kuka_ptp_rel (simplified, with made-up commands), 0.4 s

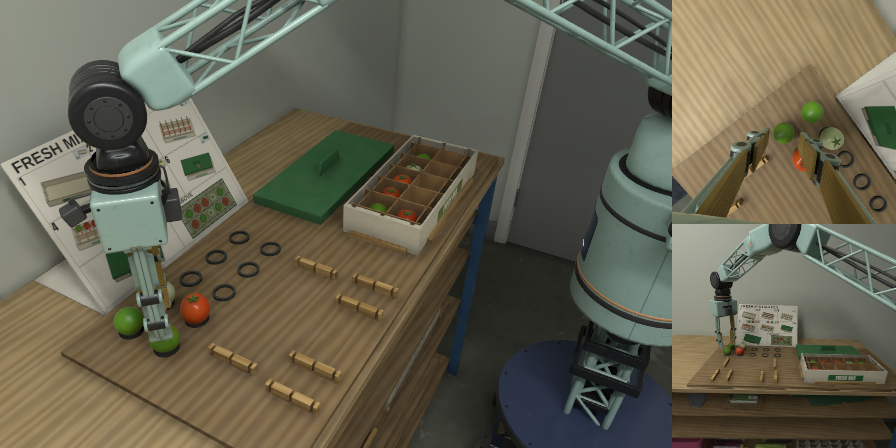R joints -50 59 58 0 63 5, 694 777 95, 0 0 -100, 71 -71 0, 58. Torso joints 147. Base. Camera 161 1184 695, 39 -72 -58, -88 -48 1

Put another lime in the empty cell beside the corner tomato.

PTP_REL {A1 0.01, A2 0.49, A3 0.23, A4 0.00, A5 -0.73, A6 -0.01}
